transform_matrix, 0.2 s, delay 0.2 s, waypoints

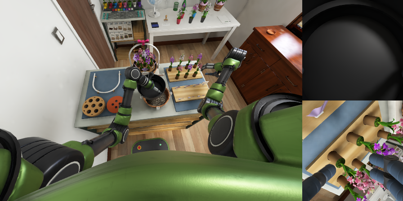R 612 -512 182, 48 44 -76, 32 72 62, 46, tips 0 -32 145, 12 31 147, -12 31 147. L 518 -63 162, 30 -23 -93, -60 -80 0, 126, tips 0 79 144, 12 -76 146, -12 -76 145. Base. Camera 97 -10 804, 44 -6 -89, -13 -99 0
right matrix: -0.820 0.318 0.476 0.612 0.536 0.719 0.442 -0.512 -0.202 0.618 -0.760 0.182; gripper: 0.046; thumb: 0.000 -0.032 0.145; index: 0.012 0.031 0.147; middle: -0.012 0.031 0.147
left matrix: 0.742 -0.598 0.304 0.518 -0.554 -0.801 -0.226 -0.063 0.378 -0.001 -0.926 0.162; gripper: 0.126; thumb: 0.000 0.079 0.144; index: 0.012 -0.076 0.146; middle: -0.012 -0.076 0.145
base: 0.000 0.000 0.000

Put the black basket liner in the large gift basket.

right matrix: -0.816 0.324 0.479 0.612 0.542 0.718 0.438 -0.512 -0.202 0.616 -0.761 0.183; thumb: 0.000 -0.033 0.146; index: 0.012 0.032 0.147; middle: -0.012 0.032 0.147
left matrix: 0.646 -0.716 0.264 0.503 -0.664 -0.698 -0.269 -0.099 0.377 -0.001 -0.926 0.115; thumb: 0.000 0.110 0.120; index: 0.012 -0.103 0.128; middle: -0.012 -0.103 0.128
